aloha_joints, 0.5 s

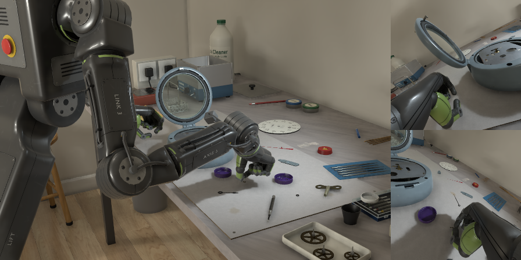R joints -22 22 25 111 49 -62 -7, 346 -364 14, 4 28 -96, 100 -9 2, 0, tips 17 37 107, 19 52 108, 6 44 71, -9 41 64, -21 39 58. L joints 46 40 -94 109 -13 -45 95, 433 42 26, 22 -29 -93, -91 29 -31, 3, tips 17 -34 107, 18 -60 107, 6 -43 74, -10 -40 66, -21 -39 59. Torso joints 446. Base. Camera -620 -997 554, 73 60 -33, 62 -78 -4
[0.810, 0.700, -1.648, 1.897, -0.234, -0.792, 1.667, 0.03, 0.017, -0.034, 0.107, 0.018, -0.060, 0.107, 0.006, -0.043, 0.074, -0.010, -0.040, 0.066, -0.021, -0.039, 0.059, -0.382, 0.389, 0.430, 1.938, 0.859, -1.073, -0.118, 0.00, 0.017, 0.037, 0.107, 0.019, 0.052, 0.108, 0.006, 0.044, 0.071, -0.009, 0.041, 0.064, -0.021, 0.039, 0.058, 0.446, 0.000, 0.000, 0.000]

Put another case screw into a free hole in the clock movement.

[0.810, 0.700, -1.648, 1.896, -0.233, -0.792, 1.666, 0.03, 0.017, -0.034, 0.107, 0.018, -0.060, 0.107, 0.006, -0.043, 0.073, -0.010, -0.040, 0.066, -0.021, -0.039, 0.059, -0.345, 0.418, 0.265, 2.206, 0.477, -1.244, 0.011, 0.00, 0.018, 0.039, 0.106, 0.019, 0.051, 0.107, 0.006, 0.044, 0.072, -0.010, 0.041, 0.064, -0.021, 0.039, 0.057, 0.447, 0.000, 0.000, 0.000]
